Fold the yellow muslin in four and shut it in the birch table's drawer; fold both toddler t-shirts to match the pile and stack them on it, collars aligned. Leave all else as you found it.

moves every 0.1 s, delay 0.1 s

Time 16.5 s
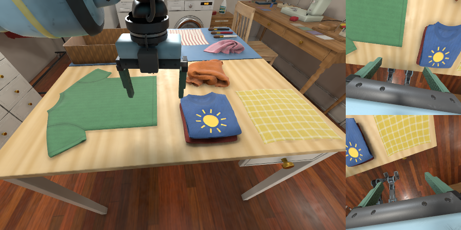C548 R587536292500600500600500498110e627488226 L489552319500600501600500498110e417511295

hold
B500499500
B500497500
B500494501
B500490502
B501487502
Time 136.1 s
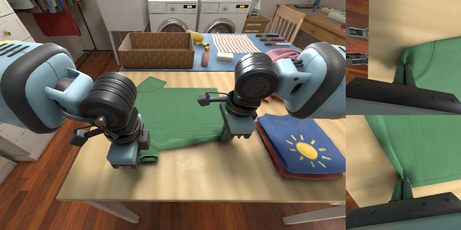C548 R539589312500600500502500600003e610531283 L475588294500600500501500600004e399518291

R503493503 L500483506e499487496
R502491502 L500480506
R501491502499500500500 L500480508499500500500
R500492503497500500500 L500482510497500500500
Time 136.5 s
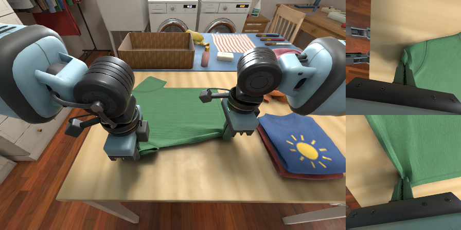C548 R539586313500600500502500600003e610530283 L475581296500600500501500600004e399513289

R500494504495500500500 L500484512495500500500
R500494505493500500500 L501484514493500500500
R500494504492500500500 L500485515493500500500
R500495504493500500500e493495504 L500488515493500501500
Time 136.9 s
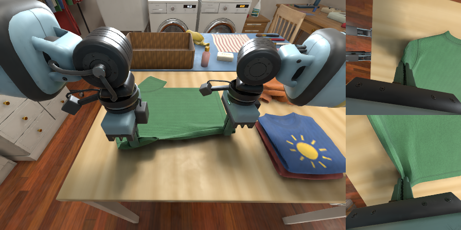C548 R539584314500600493502507600003e608529284 L475574301500600493501507600004e399513289

R500496505493500500500 L500490516493500501500
R500496506493500500500 L500492517493500500500
R500497506493500500500 L500493518493500500500
R500497506493500500500 L500494518493500500500
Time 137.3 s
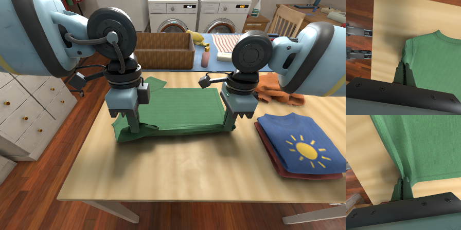C548 R539582317500598481501519598003e604529286 L475569309500598481501519598004e404514292

R501497507493500500500 L501495518493500500500
R500498507493500500500 L500497519493500500500
R500500507493500500500 L500501520493500500500
R500502507493500500500 L500505521493500500500
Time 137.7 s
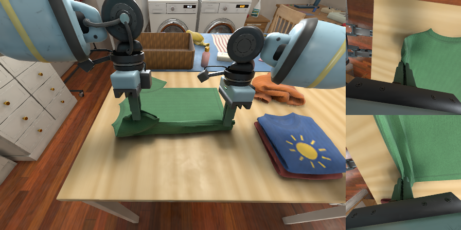C548 R540580320499596470501530596003e600530289 L475567317500595470501530595004e409517295

R500503508493500500500 L500509521493500501500
R500503509493500500500 L500512520493500501500
R500504508493500500500 L500514520494500500500
R500504507493500500500 L500515520494500500500
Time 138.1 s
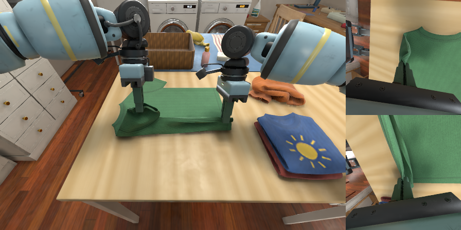C548 R540581323499592462501538592003e596531291 L475570325499592461501539592004e416521297

R501505506494500500500 L500516519494500501500
R500505506494500500500 L501516519495500500500
R500506506495500499500e487501505 L500516518495500500500
R500506506495500499500e486498505 L500517517495500500500
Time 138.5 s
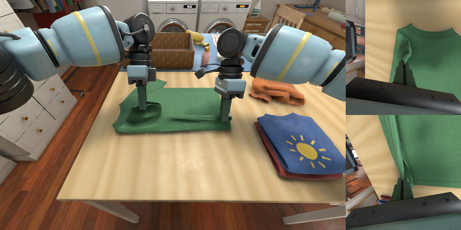C548 R540584326499588452501548588003e589534294 L475578334500588452501548588004e429529301

R500505505496500500500e489499504 L500515514496501501500
R500503504497500500500e492499502 L500511510498501501500
R501502502e496499501 L500506505499500500500
R500500501
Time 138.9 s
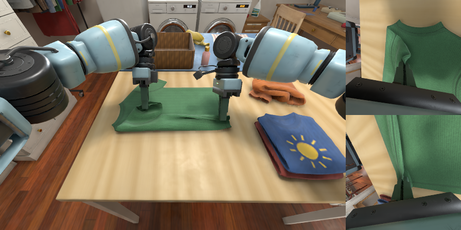C548 R540585328499585447501553585003e585533295 L475583340499585447501553585004e439534301

hold
hold
L500500501
R500500500500500500510 L500500501500500500510
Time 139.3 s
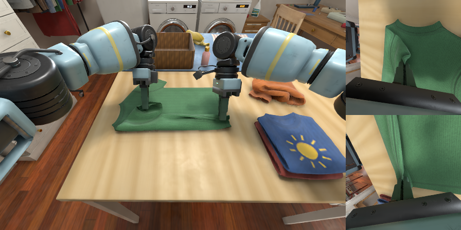C548 R540585328500585447501553585003e585533295 L475583340499585447501553585004e439534301

R500500500502500500506 L500500500502500500505
R500500501504500500503 L500500500505500500508
R500500501507500500500 L500500501507500500500
R500500502508500500500 L500500502508500500500
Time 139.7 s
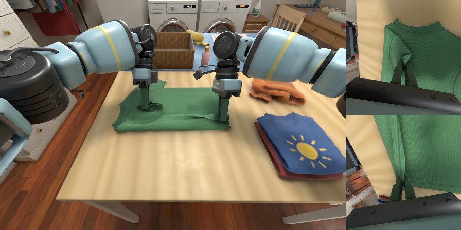C548 R540585328500587451501549587016e588532294 L475583340499587451501549587016e435532301

R500500506509500500500 L500500506509500500500
R500501510511500500503 L500501510511500500503e489488498
R500501514513500500500 L500502515513500500500
R500501517514500501500 L500502517513500499500
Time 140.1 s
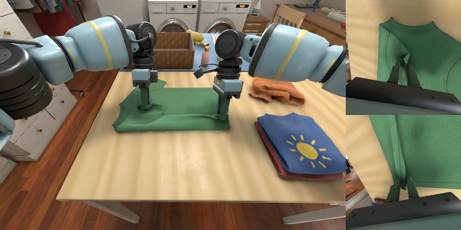C548 R540586331500594465501535594019e591530293 L475584343499594465501535594019e430528301

R500501517513500501500 L500502517513500499500
R500500515512500500506 L500500514512500500506
R500495511510500500500e505491497 L500495509510500500500
R500489508509500500505 L500489506509500500505
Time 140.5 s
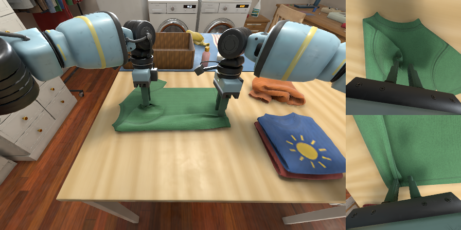C548 R540586338500598483501517598025e593528292 L476584350500598482502518598025e426525300

R500481506508500500500 L500482504508500500500
R500474505507500500505 L500476504507500500505
R501471504506500500500 L500472504506500500500
R500470504505500500505 L500472503505500500505
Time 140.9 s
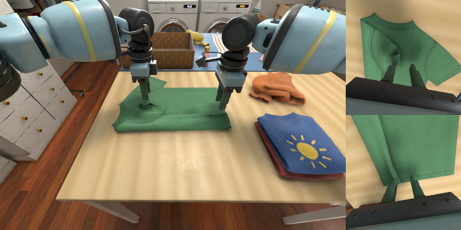C548 R540577340500600494501506600035e595522290 L475575352500600494501506600035e423519298

R500475503504500500500e500486497 L500476502504500500500
R500481503503500500500e500488497 L500482502503500500500
R500490501502500500500 L500490501502500500500
hold
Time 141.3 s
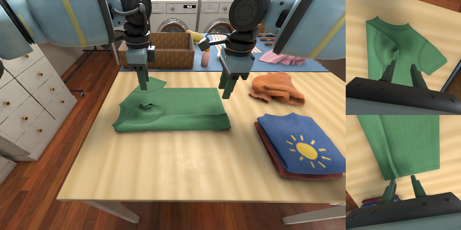C548 R540567342500600500501500600040e596518289 L476567353500600500501500600040e422515297

hold
hold
B504499500
B516498501
B532497501
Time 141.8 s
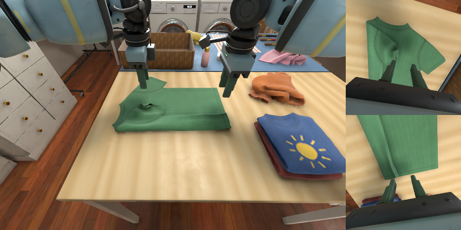C548 R540567342500600500501500600040e596518289 L476566353500600500501500600040e422515298

B545496502
B549496502
B543496502
B531497501
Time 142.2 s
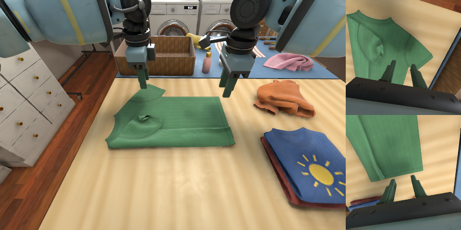C548 R540567341500600500501500600040e596518288 L475566352500600500501500600040e422515297

B514499501
L500498497
hold
hold
